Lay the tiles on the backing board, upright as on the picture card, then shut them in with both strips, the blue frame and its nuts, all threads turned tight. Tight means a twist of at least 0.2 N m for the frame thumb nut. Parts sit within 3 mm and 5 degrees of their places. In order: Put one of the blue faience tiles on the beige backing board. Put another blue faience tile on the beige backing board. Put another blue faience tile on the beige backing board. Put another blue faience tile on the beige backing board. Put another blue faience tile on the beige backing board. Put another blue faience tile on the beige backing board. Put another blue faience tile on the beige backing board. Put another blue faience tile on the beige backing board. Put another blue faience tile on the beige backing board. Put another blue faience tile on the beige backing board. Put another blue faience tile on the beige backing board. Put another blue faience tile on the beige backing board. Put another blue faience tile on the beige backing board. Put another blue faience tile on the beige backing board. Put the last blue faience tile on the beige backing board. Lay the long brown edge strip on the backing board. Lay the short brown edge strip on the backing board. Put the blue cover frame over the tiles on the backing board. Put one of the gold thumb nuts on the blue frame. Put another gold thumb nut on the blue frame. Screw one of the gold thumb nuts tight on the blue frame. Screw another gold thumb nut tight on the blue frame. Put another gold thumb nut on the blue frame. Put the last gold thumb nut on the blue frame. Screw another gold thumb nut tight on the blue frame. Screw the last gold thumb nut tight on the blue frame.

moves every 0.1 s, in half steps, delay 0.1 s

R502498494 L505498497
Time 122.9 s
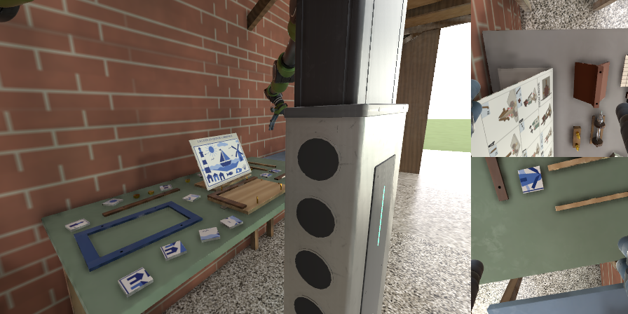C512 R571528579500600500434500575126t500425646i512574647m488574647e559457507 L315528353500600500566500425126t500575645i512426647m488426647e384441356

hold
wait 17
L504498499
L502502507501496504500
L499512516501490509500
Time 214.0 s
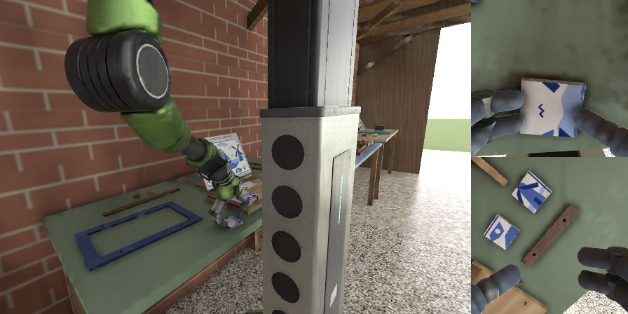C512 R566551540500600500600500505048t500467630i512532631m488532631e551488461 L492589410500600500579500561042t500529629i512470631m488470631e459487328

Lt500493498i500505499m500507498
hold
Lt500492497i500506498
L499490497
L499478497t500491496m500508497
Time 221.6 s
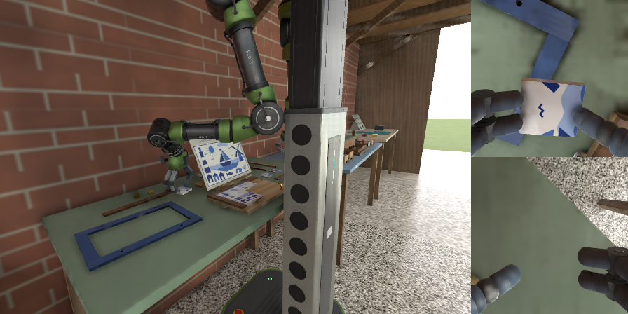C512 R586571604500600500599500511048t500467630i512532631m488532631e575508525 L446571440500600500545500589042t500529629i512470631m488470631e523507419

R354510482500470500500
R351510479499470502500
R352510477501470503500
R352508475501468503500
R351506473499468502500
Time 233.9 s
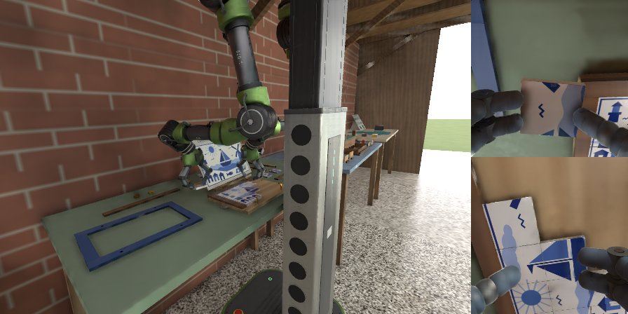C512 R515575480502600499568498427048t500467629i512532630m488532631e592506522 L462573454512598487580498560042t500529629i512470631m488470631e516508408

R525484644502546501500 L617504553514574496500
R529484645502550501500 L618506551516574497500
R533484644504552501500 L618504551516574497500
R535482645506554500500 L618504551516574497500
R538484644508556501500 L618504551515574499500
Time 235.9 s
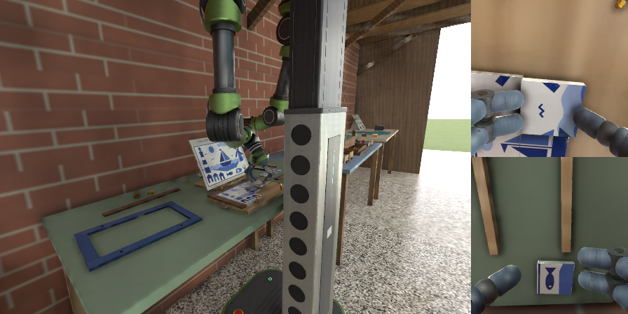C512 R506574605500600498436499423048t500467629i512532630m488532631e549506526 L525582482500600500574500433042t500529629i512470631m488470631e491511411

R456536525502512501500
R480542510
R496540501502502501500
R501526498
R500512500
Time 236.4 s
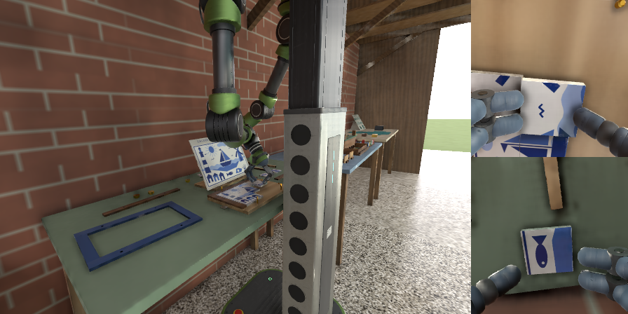C512 R496583611501600499428500430048t500467629i512532630m488532631e537499538 L525582482500600500574500433042t500529629i512470631m488470631e491511411

hold
hold
hold
R503502497 L501504498
R503508497 L501510498
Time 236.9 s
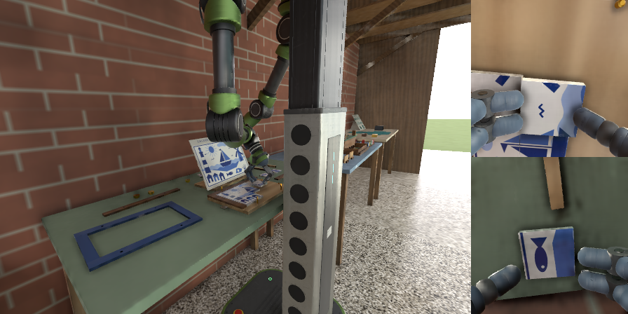C512 R496584612501600500428500430048t500467629i512532630m488532631e536498539 L525582482500600500574500433042t500529629i512470631m488470631e491511411

R503518497 L501516498
R503524497 L501516498
R503524497 L497510497
R501516498t500504500i500496500m500496499 L494504498
Rt500505500i500495500m500495499 L492500497
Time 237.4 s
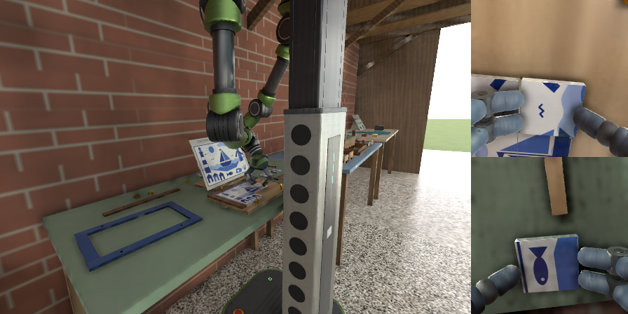C512 R496589611501600500428500430048t500467629i512532630m488532631e535497540 L524585482500600500574500433042t500529629i512470631m488470631e492511412

R501498498 L492500497
R501496496t500503499i500497499m500498499
L496504499t500485493i500511496m500513495
R501498498t500505498i500496499m500497499 Lt500494498i500504499m500505499
Rt500506498m500496499 Lt500501500i500499500m500499500
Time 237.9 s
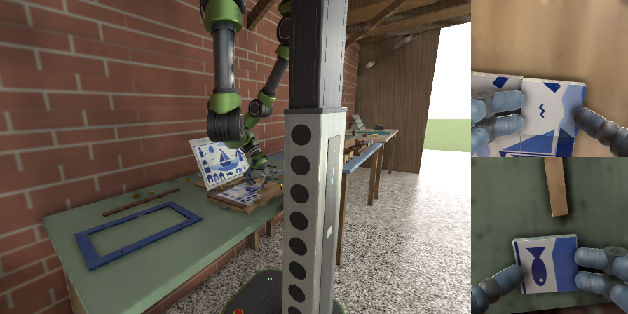C512 R496589611501600500428500430042t500470629i512530630m488530630e535497540 L523585482500600500574500433042t500530629i512470630m488470631e492511411

Ri500495499 Lt500502500i500497501m500497501
Rt500507498m500495499 Li500496501m500496501
Ri500494498 Li500497501
Rt500508497i500493498m500494498 Li500497501
Lm500497501
Rt500509497i500492498m500493498
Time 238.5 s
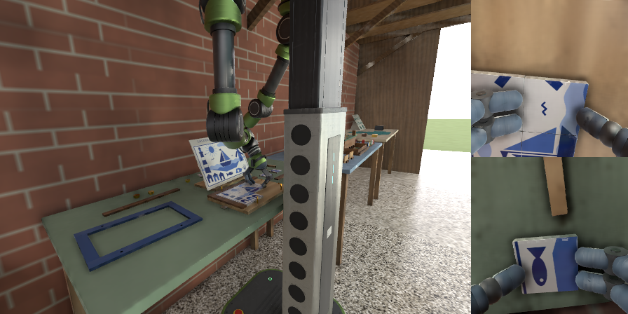C512 R496589611501600500428500430042t500470629i512530631m488530631e535497540 L523585482500600500574500433047t500532629i512468631m488468631e492511411

Ri500492497 Lm500497502
Rt500510496i500491497m500492497 Li500497502
Rt500511496 Lm500497502
hold
Rt500512495i500490497m500491497
R501496498 L501502496
R501486498t500513494i500489496m500490496 L501496496
R501474498 L501486496m500497501
R501448498 L501466498
R503428497t500515494i500488496m500489496 L500446500t500501500i500501499m500501499
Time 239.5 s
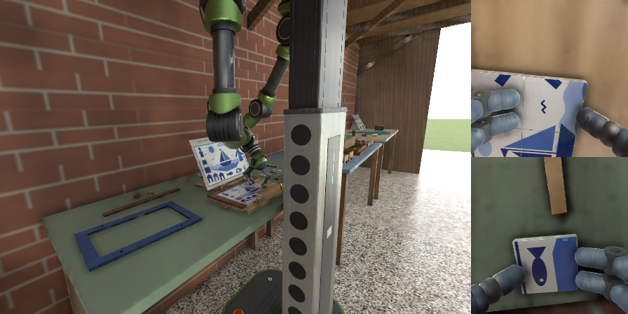C512 R496587612501600500428500430042t500471629i512530631m488530631e536498539 L523584482500600500574500433049t500532629i512466632m488466632e492511411

R511432491500504500500 L497442503500494500500i500502498m500502498
R524452481500510500500t500516492i500487495m500488495 L492444510500486500500m500503498
R550474464498522499500 L480440527502470501500
R576488445498532499500 L467426546501454503500
R599492426496540501500t500517492i500485495m500486495 L455410563501442503500
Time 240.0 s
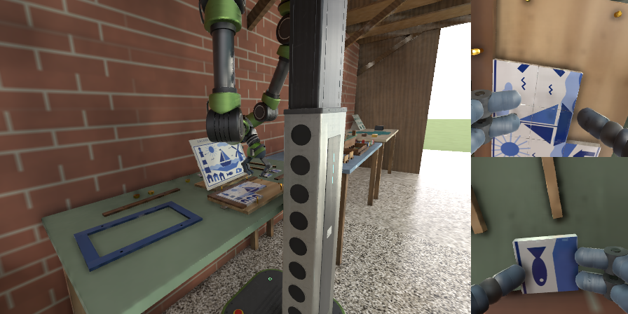C512 R500575609500600500424500435042t500471629i512530631m488530631e542503533 L521572484500600501580500440048t500533629i512468631m488468631e492511410

R610492413496546501500 L446396571502436501500
R614492401496548501500t500518491i500485494 L441390573502434501500
R610492394497546501500 L438390572503436499500
R602494387499544502500t500519490i500484493m500485494 L435390573504440499500
R590494378501542503500 L433392574504444499500
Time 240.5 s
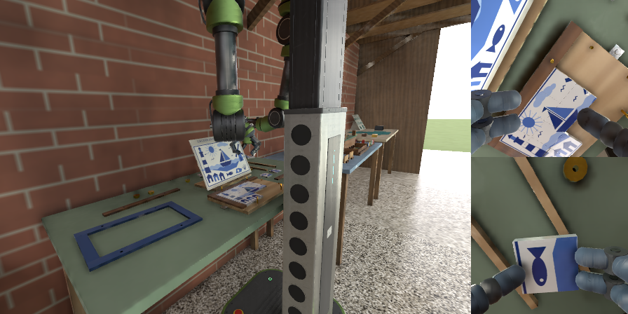C512 R524574589499600498406498465042t500471629i512530631m488530631e559510514 L509549500499600501599501485048t500533629i512468631m488468630e494511418

R576496370503538503500 L427396577504448499500
R564498361505532504500 L423402577504450499500
R551502355504526506500 L416412579504456499500
R542502352506522506500 L409422581504460499500
R528502349507520511500 L402442583502466501500
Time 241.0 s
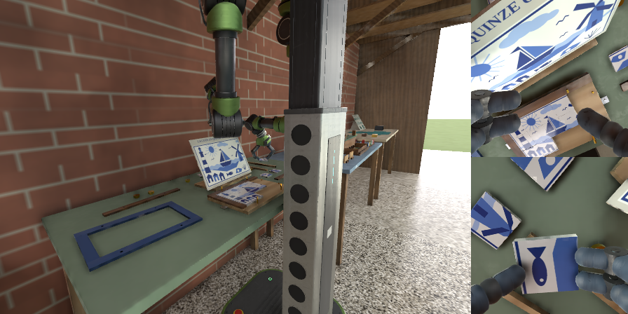C512 R541573559495600502400495492042t500471629i512530631m488530631e579510488 L492525519500600504596499527048t500533629i512468631m488468630e490510437

R517502350506522515500 L400462582500472500500
R505500349500524519500 L405490575497482501500
R493498352495528521500 L412516565497488501500
R483496357489532520500 L422552556496494501500
R477498361485534514500 L433580549496500501500
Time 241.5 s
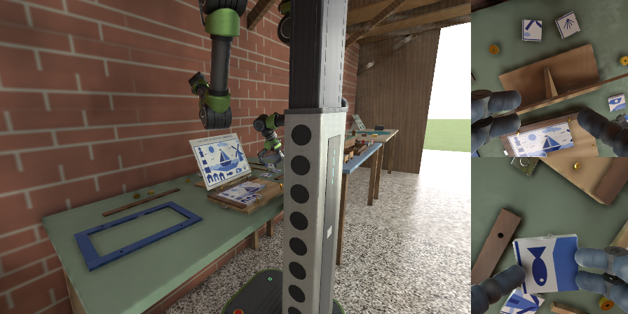C512 R544573525485598508402484511042t500471629i512530631m488530631e608499479 L470519537500600503589499546048t500533629i512468631m488468630e481503456

R470500363481536506500 L443610538496504501500
R466502364478538497500 L452628528496504501500
R456506363479538487500 L462642519
R451508359484536480500 L471646511
R447506357489536477500 L473646504504500501500
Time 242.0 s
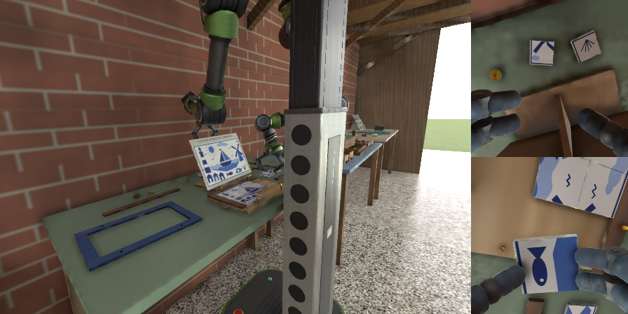C512 R537573494484599502410485541042t500471629i512530631m488530631e615499506 L457543547501600498589500545048t500533629i512468631m488468630e475500462

R448506360493536478500 L477638500504498501500
R456510380495532484500 L482622498504496501500
R467516404498528489500 L485602499504496501500
R480526440498518493500 L492584499504496501500
R488532466497510497500 L497568497
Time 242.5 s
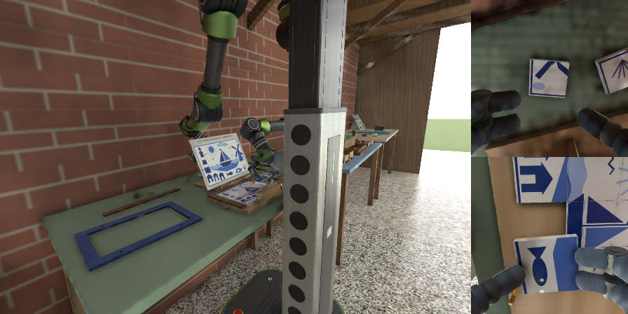C512 R528576466499600501423499563042t500471629i512530631m488530631e591508514 L451573548501600499588500547048t500533629i512468631m488468630e472498465

R494530487 L501548498
R496522492 L501530498
hold
L501504498
hold
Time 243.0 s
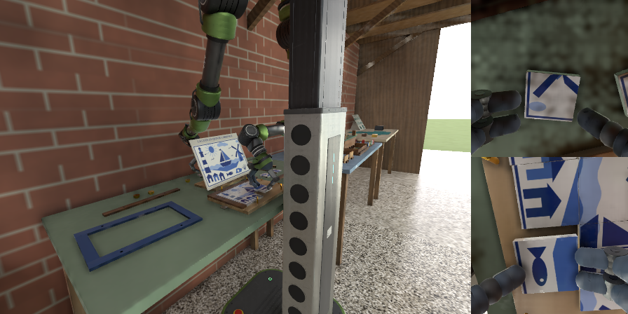C512 R526581462501600500426501567042t500471629i512530631m488530631e588509513 L450584548500600500588500548048t500533629i512468631m488468630e470495468

hold
L503498499
hold
hold
L503498499
hold
L503498499
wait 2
R500506500 L501502498
R500514500 L501508498
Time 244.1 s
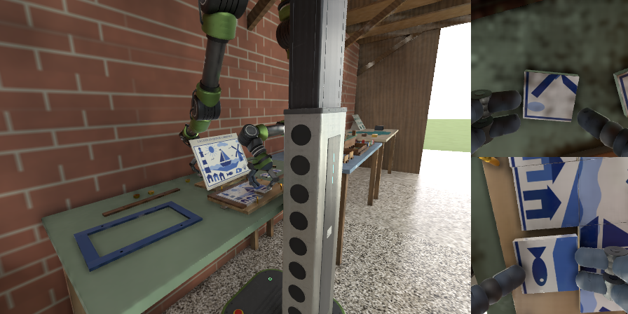C512 R526581462501600499426501567042t500471629i512530631m488530631e588509513 L450584548500600500588500548048t500533629i512468631m488468630e470495468

R498520499 L500520500
R498518499 L500528500
R496512499 L501526498
R494506498t500520490i500483492m500484493 L501516498t500496500i500504500m500504500
R492500497 Lt500495500i500505500m500505500
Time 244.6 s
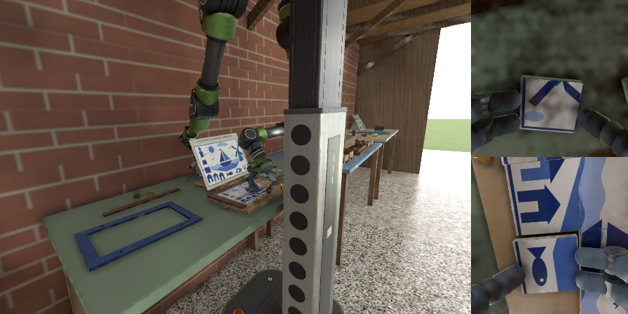C512 R525585462501600499426501567042t500471629i512530631m488530631e587509512 L450589548500600500588500548048t500533629i512468631m488468630e469493471

R492500497 Lt500495500i500505500m500505500
L501496498t500497499i500503499m500503499
R499504497t500515493i500487495m500488496 Lt500497499
Rt500506498i500495499m500496499 L501498498t500495498i500505498m500505498
Rt500499500i500501500m500501500 Lt500494498
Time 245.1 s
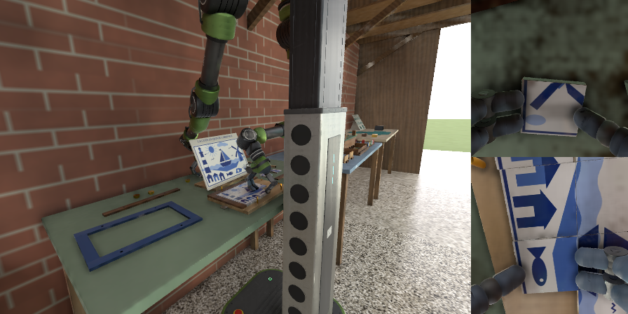C512 R524585462501600500426501567042t500471629i512530631m488530631e586509511 L450589548500600500588500548042t500530630i512470631m488470631e468492472

R499502497t500498500i500503500m500503500 Lt500493498
Rt500498500m500503501 Lt500492497i500506498m500506498
Ri500503501
hold
Ri500502501m500503501 Lt500491496i500507498m500507498
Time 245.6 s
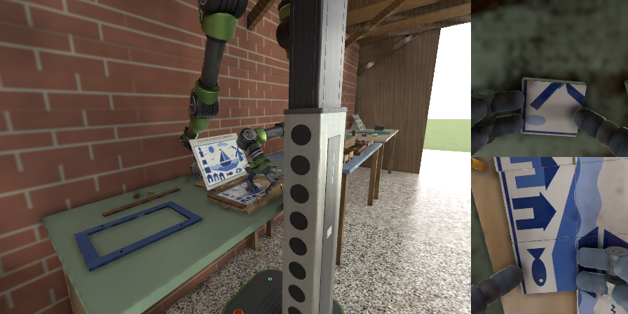C512 R524586462500600500426501567046t500468629i512531630m488531630e586509511 L450589548500600500588500548042t500530629i512470631m488470631e469492472

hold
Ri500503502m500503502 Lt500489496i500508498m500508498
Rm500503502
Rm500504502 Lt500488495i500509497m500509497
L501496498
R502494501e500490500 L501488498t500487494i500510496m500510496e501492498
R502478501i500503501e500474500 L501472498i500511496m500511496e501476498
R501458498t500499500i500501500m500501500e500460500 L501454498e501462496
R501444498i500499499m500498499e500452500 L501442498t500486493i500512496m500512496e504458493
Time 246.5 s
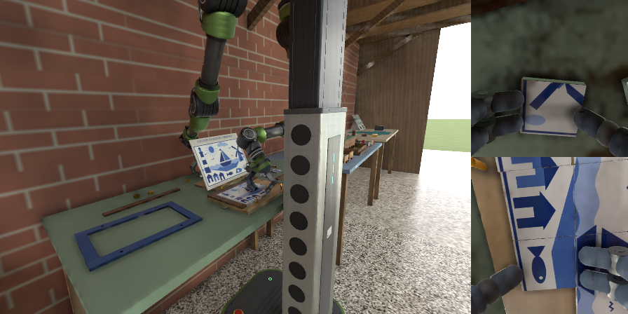C512 R524584462500600500426501567049t500468629i512534632m488534632e586508511 L450587548500600500588500548042t500529629i512470631m488470631e469491471

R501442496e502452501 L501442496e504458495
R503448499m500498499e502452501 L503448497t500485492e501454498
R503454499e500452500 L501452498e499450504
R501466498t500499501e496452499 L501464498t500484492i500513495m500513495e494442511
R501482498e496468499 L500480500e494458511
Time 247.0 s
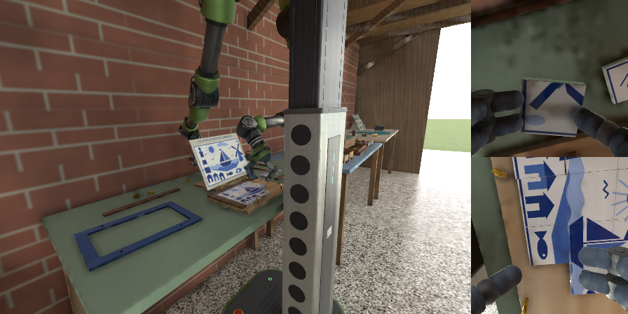C512 R524572462500600499426501567048t500468629i512533631m488533631e586497512 L450575548500600500588500548042t500529629i512470631m488470631e469481470

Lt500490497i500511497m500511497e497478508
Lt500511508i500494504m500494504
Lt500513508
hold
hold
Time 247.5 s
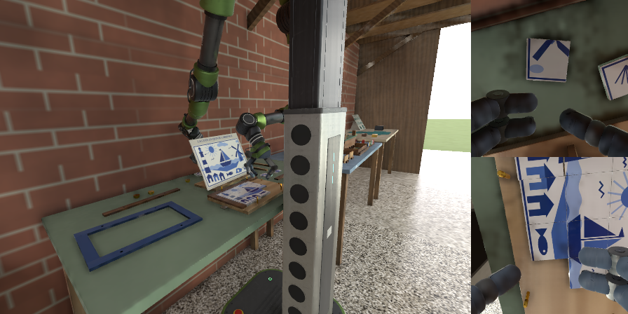C512 R524570462501600499426501567049t500467630i512533631m488532631e585493511 L450573548500600500588500548025t500521628i512479630m488479629e469476471

hold
hold
R502500501500498500500 L501496496500504500500t500506500i500493500m500493500
R504502506500496500500 L500492494500510500500t500507500
R509504516500490500500 L503486486501526503500
R517506531502484501500 L503478478503544503500
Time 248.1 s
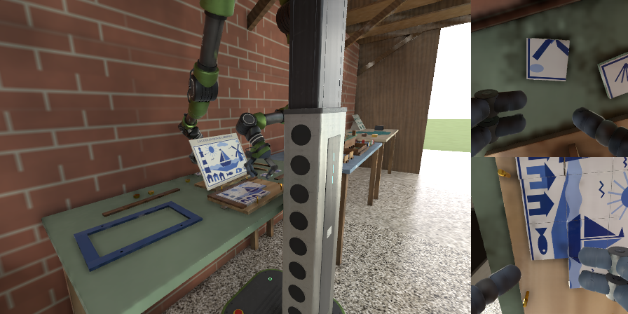C512 R524570463501600499425501566049t500467630i512533631m488532631e586493511 L450572548500600500589500546042t500530630i512471631m488471631e469476471

R526510549502472501500 L504468470504564506500
R534512567499464502500 L501462465504580508500
R540516581499456502500 L501466460503588510500
R546516589501452503500 L497474459501592511500
R547516592503450505500 L495486460499594508500
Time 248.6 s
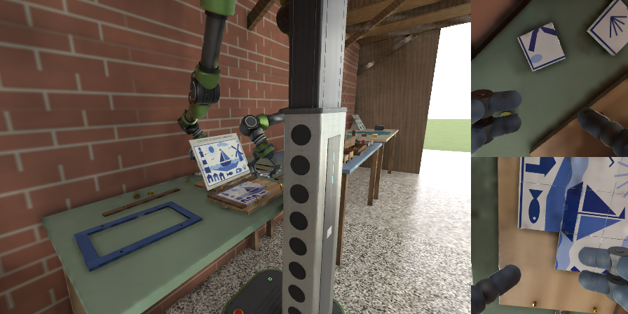C512 R530572475500600499412500547049t500467630i512533631m488532631e593491511 L450566542496600505600504497048t500533629i512468631m488468631e471480467

R545514591502450507500 L490496461497594508500
R541510590504452508500 L487506464494594506500
R536506586504452506500 L482512466492594506500
R531502582506450502500 L478516471490594503500
R525500580506450500500 L476518477490594503500
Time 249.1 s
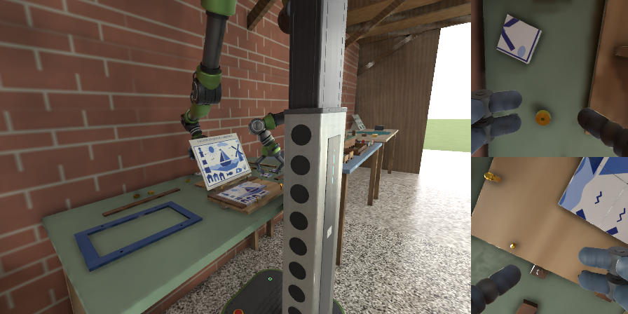C512 R540575496495600498401496510049t500467630i512533631m488532631e605487506 L448566534494600507570509430048t500533629i512468631m488468631e472479468

R517494580505450497500 L471514486493592502500
R513490580505452497500 L468510493493594502500
R508486581506452496500 L467504504496594501500
R507482580506452496500 L467500510496594501500
R501478583503450497500 L468494519497594501500
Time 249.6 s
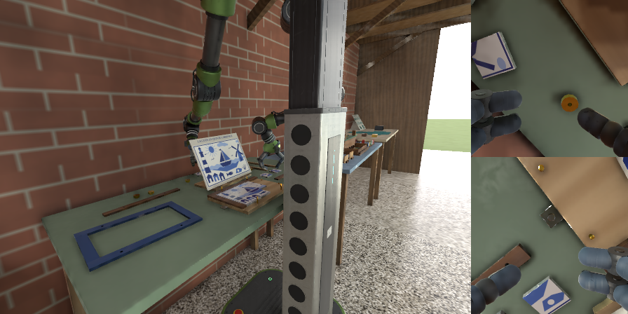C512 R544574515497600498404497471049t500467630i512533631m488532631e607486494 L441569531498600505503505400048t500533629i512468631m488468631e472475474

R499474584503450499500 L471492522497594501500
R498474582503452499500 L475490525497592501500
R500474576504454499500 L478488526496590501500
R498478563504460499500 L481488525495578503500
R498482548504470499500 L485490520497564503500
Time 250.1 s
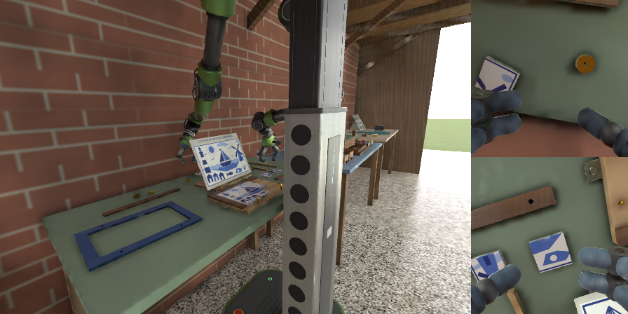C512 R545569533500600497422498438049t500467630i512533631m488532631e602486483 L434567537501600502435503424048t500533629i512468631m488468631e473475475

R498488531504482499500 L492492512499542502500
R499492516504490499500 L496494505499524502500
hold
R500498500502498501500 L500498500
hold
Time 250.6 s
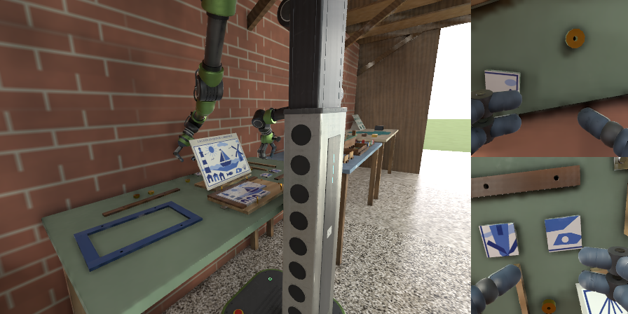C512 R545566541501600499432500427049t500467630i512533631m488532631e600487480 L432566540500600500414500449048t500533629i512468631m488468631e474476474

hold
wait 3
L499498496
R499500496
hold
hold
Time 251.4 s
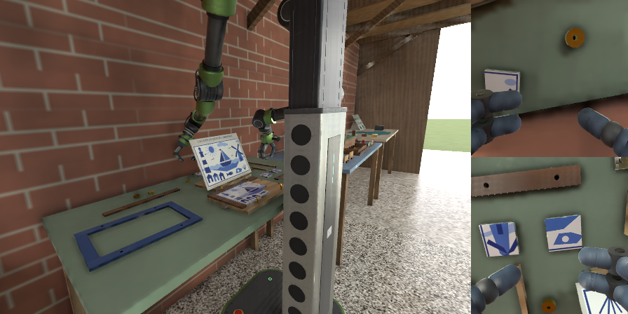C512 R545567541501600500432500427049t500467630i512533631m488532631e600486480 L432566540500600500414500449048t500533629i512468631m488468631e474476474

hold
B500499500
B500491500
B500477500
R503500503 B500465500
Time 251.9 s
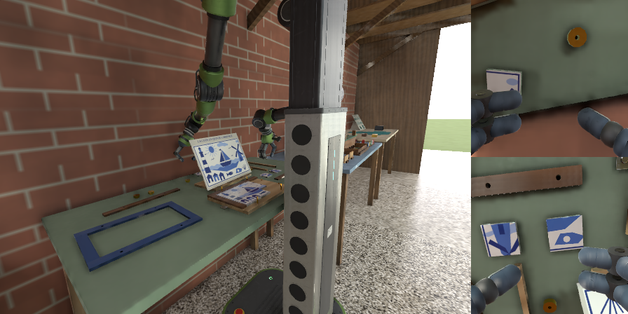C512 R546566542501600500432501427049t500467630i512533631m488532631e601486481 L433566541500600500414500449048t500533629i512468631m488468631e475476475

B500460500
B500463500
B500474500
B500489500
hold
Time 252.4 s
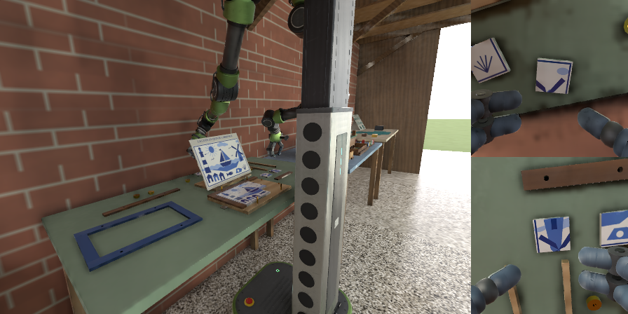C512 R560567557500600499432499427049t500467630i512533631m488532631e613487495 L447566557499600499414499449048t500533629i512468631m488468631e488476489

hold
hold
hold
hold
hold
